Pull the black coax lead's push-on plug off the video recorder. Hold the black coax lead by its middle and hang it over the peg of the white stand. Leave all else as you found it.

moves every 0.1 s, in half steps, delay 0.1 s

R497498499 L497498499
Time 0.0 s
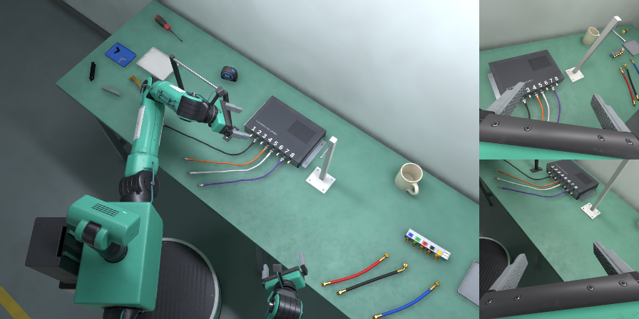C564 R516849329502565576591467526110e478878231 L485829444578562508523485404110e396853495

R497496499 L497496499
R497492497e501494502 L497492497e498490501
R497484497e500488500 L497484497e500484500
R497478497e500480500 L497476497e500478500
R499472498e500474500 L497472499e500472500
R499466498e501468502 L497466499e498466501
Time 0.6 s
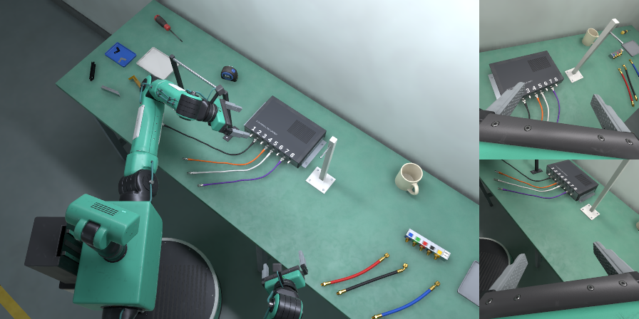C564 R515846329502565576591467526110e478874231 L485826443578562508523485404110e396848495

R497460499e501462502 L497460499e496456500
R497454497e501458502 L497452497e489444500
R497446497e501452504 L497446497e485434500
R497446497e501452504 L497448497e491440499
R497450499e501452502 L497450499e496448500
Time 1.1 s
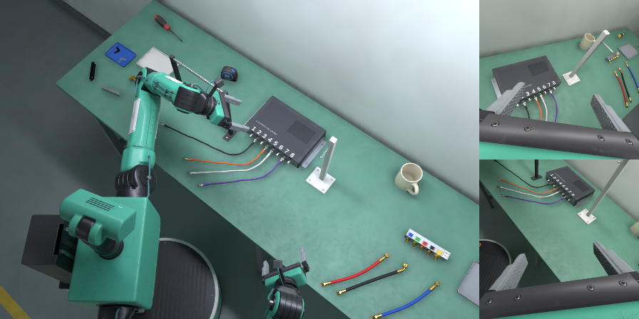C564 R515834329502565576591467526110e478862231 L485814443578563508523485404110e393834495

R499452498e500454500 L497452499e497450499
R499452498e501454502 L497450499e496448500
R497452497e500456500 L497452497e500452500
R497454497e500456500 L497454497e502456499
R497454497e500456500 L497454497e500454500
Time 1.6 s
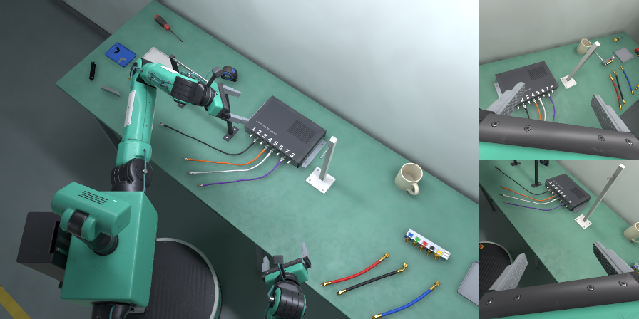C564 R515822329502565576591467526110e478849231 L485801443578563508523485404110e393822495

R497454499e501456502 L497454499e497452499
R497456499e501458502 L497454499e498454501
R497454499e501458502 L497454497e497452499
R497456497e500460500 L497456497e498454501
R499458496e500460500 L497458497e500456500
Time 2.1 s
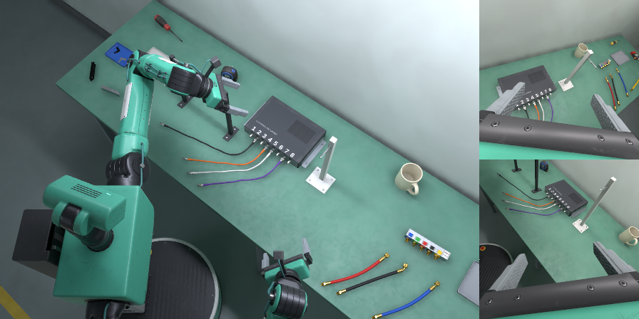C564 R515810329502565576591467526110e478838231 L485790444578563508523485404110e393810495

R499460496e500460500 L497458499e500460500
R497458499e501462502 L497458499e498458501
R497458499e501460502 L497458497e496454500
R497458497e501460502 L497456497e496454500
R497458497e501460502 L497456497e497454499
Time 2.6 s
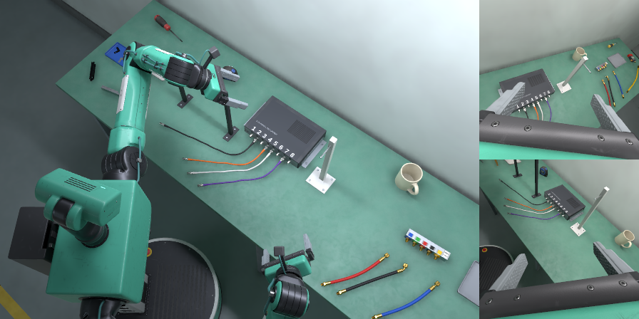C564 R516800329502565576591467526110e478829231 L485780444578563508523485404110e393801495

R497460497e501462502 L497460497e502462499
R497460497e501462502 L497460499e500462500
R499464496e500466500 L497464499e500464500
R499462498e501464502 L497462497e496458500
R497462499e501466502 L497462497e498462501
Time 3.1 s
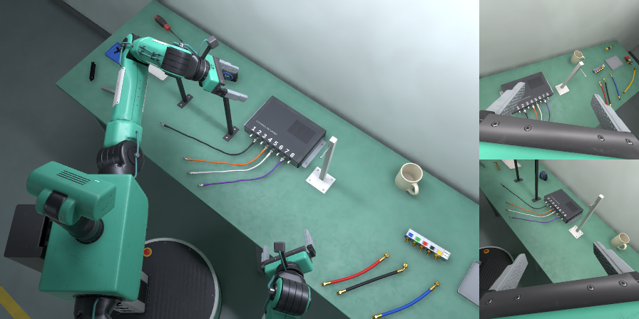C564 R516790329502565576591467526110e478817231 L485769444578563508523485404110e393790495

R497460497e501464502 L497460497e498460501
R497462497e501464502 L497462497e497458499
R497464497e500464500 L497462497e498460501
R497464497e498466501 L497464497e500464500
R497458497e501462502 L497458497e498458501
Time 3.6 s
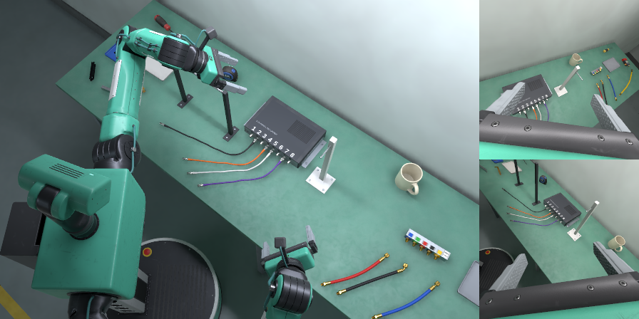C564 R515780329502565576591467526110e478808231 L485760443578563508523485404110e393780495

R497456497e501460504 L496454500e496452500
R497458497e501462502 L497460499e497456499
R497460499e501462502 L497460497e498458501
R497460499e501460502 L497460497e500458500
R497458497e501460502 L497456497e498456501
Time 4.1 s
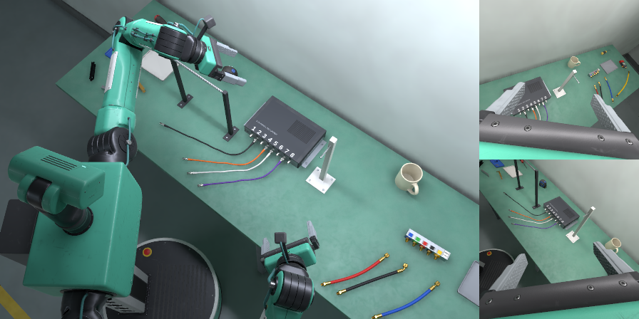C564 R516769329502565576591467526110e478797231 L485749444578563508523485404110e393769495

R497458497e500460500 L497458497e498456501
R497458497e500460500 L495458498e498456501
R497458497e501460502 L495458498e498458501
R497458497e501462502 L497458497e498456501
R497460497e501462502 L497458497e498456501
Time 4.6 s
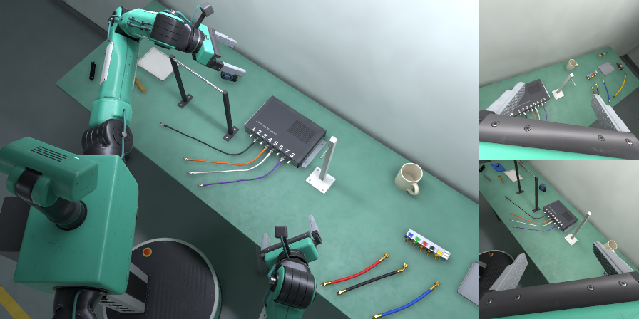C564 R515759329502565576591467526110e478787231 L485738444578563508523485404110e393759495

R499460496e500462500 L497460497e502460499
R497466497e498466501 L497466497e511476500
R497474497e497472499 L497474497e515486500
R497480499e498480501 L497480499e508486499
R499488496 L497488499e498486501
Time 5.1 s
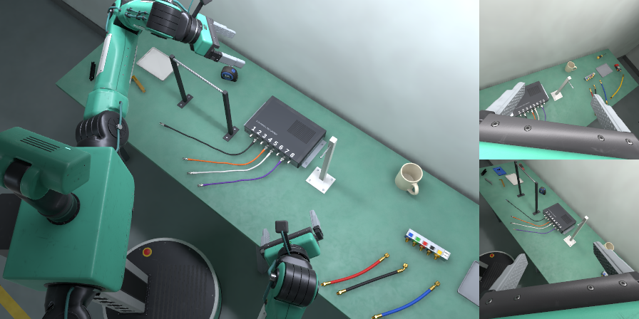C564 R515751329502565576591467526110e478778231 L485730443578562508522485404110e396754495

R497492497
hold
hold
hold
L497500497500500500497
L497518499501498502500
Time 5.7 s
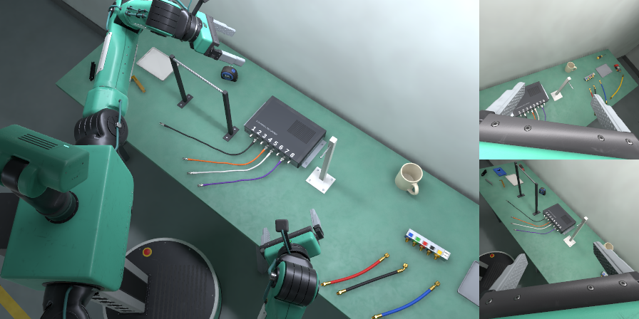C564 R516749329502565576591467526110e478778231 L485729444578563508523485404109e396753495

L496542501499494503491e538560493
L497570503498492505500
L500590504499490507493e528594484
L499604507499488509500e492578486
L494608507500486511493e476568488
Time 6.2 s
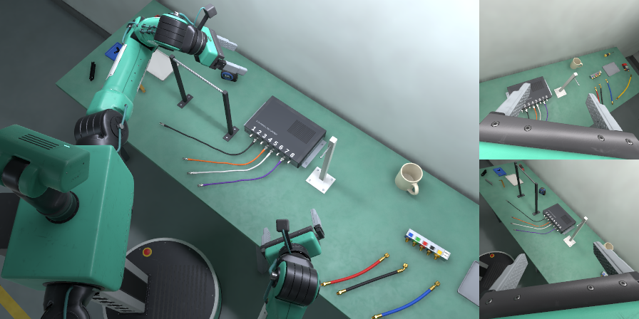C564 R516750329502565576591467526110e478778231 L486749445573567513531485406093e403775492

L493610505500486511500e466562490
L496610506497486510493e459554489
L497610508497486510500
L499608507497486510493
L499608507499486509500
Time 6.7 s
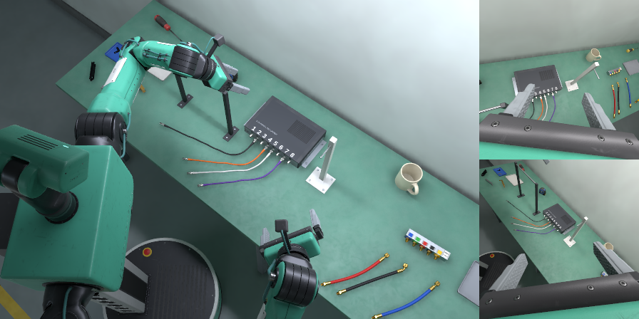C564 R515749329502565576591467526110e478778231 L485778448565573520544486411072e394793487

L498610505500486511493
L496610506499486509500e465544477
L496608506497488510492e467542477
L496610506497488510500e471538477
L497608508497486510493e477532479
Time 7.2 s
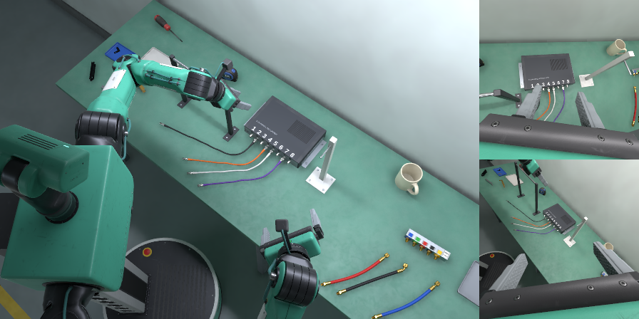C564 R515749329502565576591467526110e478778231 L486808450555579526555489417057e384805481

L499608507499486509500e481530480
L498608505499488509493e485530478
L498608505497488510500e488534477
L496606506497486510493e492534475
L496608506497486510500e495536472
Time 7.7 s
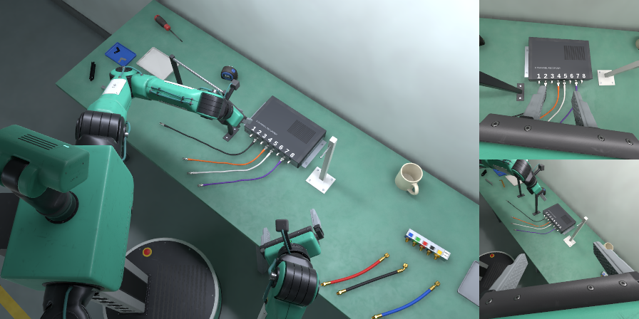C564 R516749329502565576591467526110e478778231 L486838453544584531566493425036e379813475

L498606505499488509493e499538470
L499606507499486509500e503540469
L499608507499486509494e506540467
L501608508497488508500e507538465
L502604510499490507497e510536466
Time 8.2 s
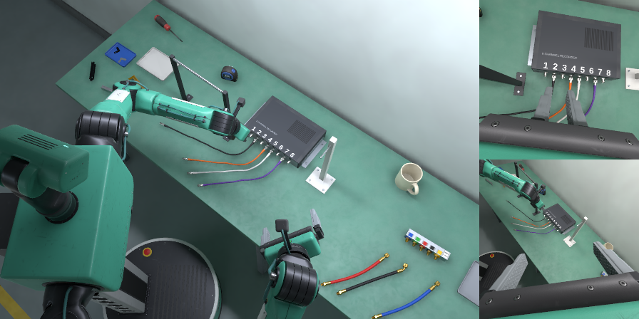C564 R516749329502565576591467526110e478778231 L486868455533588534575498433023e379823466

L506600515500492504500e513532469
L511590517499494503500e517528474
L512568519e518520480
L510542513
L503520507500500500500
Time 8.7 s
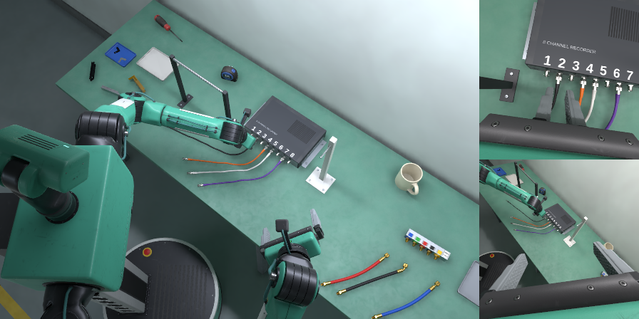C564 R516749329502565576591467526110e478778231 L489889459529589535578500437020e382829460

hold
hold
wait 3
L499496498
L497494497
hold
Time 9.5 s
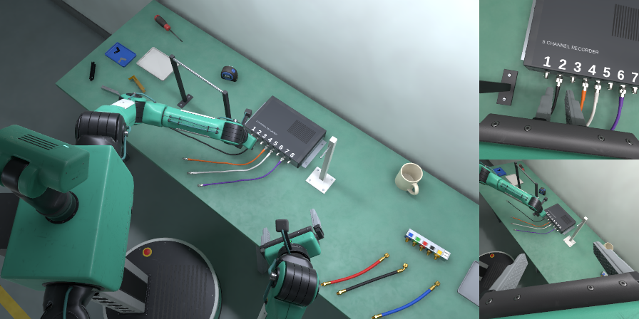C564 R516749329502565576591467526110e478778231 L489890460529589535578500437020e383829460

hold
hold
L503510503
L508524510
L510532513
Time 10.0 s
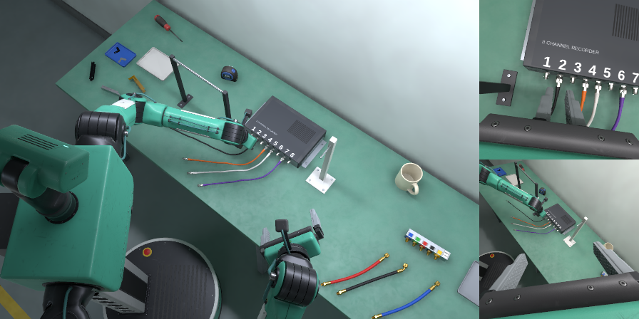C564 R515749329502565576591467526110e478778231 L490892461528589535578500437020e383830460

L510534513
L507532512
L506526510
L506522509
L505518507
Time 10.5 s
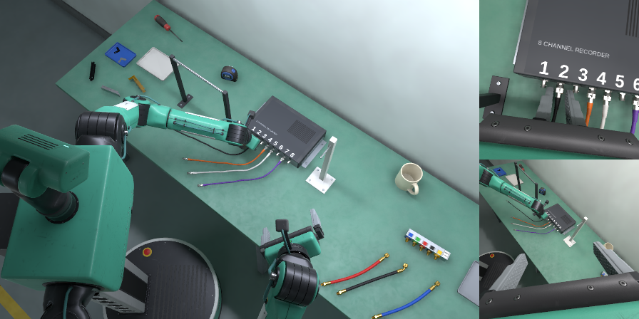C564 R516749329502565576591467526110e478778231 L493900464528589535578500437020e386831458

L501510504
hold
hold
L497496497500500500480
hold
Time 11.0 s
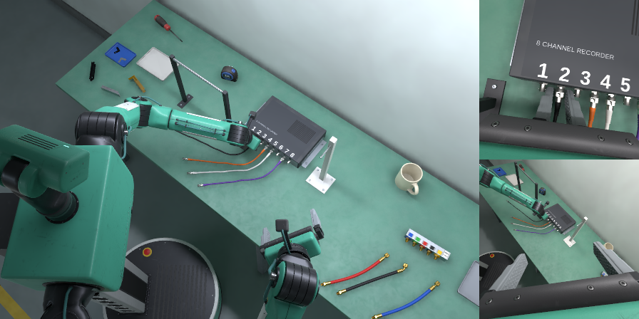C564 R516749329502565576591467526110e478778231 L493902465529589535578500437014e387832458

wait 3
R497498497
hold
hold
L492496490
L485496484
L480498476e487508490
L475498471
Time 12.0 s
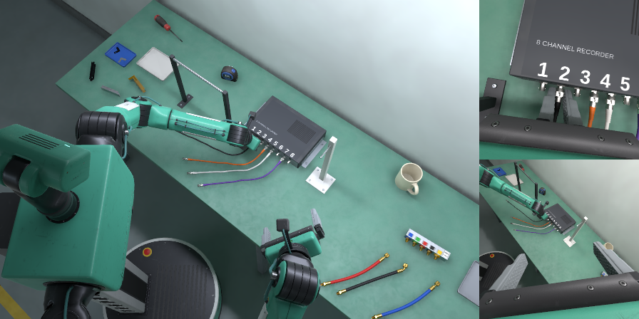C564 R516750329502565576591467526110e478778231 L493902464529589535578500437014e385832457

L478502472
L487508484
L493508492
hold
hold
